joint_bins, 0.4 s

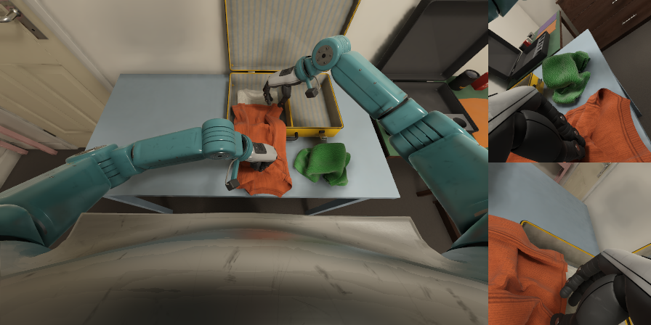R joints 62 28 -55 80 71 -65 -25, 568 -105 108, 1 0 -100, 46 89 0, 22, tips 15 28 124, 21 65 125, 4 65 125. L joints 50 21 -74 120 38 -71 16, 327 -50 75, 0 0 -100, -34 94 0, 0, tips 14 -38 125, 21 -44 123, 3 -48 126. Torso joints 302. Base. Head 1 66. Camera 130 1 554, 41 0 -91, 1 -100 0

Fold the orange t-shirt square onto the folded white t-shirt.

128 128 128 128 128 128 128 59 128 128 128 128 128 128 128 128 128 126 120 126 121 119 127 135 0 128 128 128 128 128 128 128 128 128 128 128 128 128 128 128
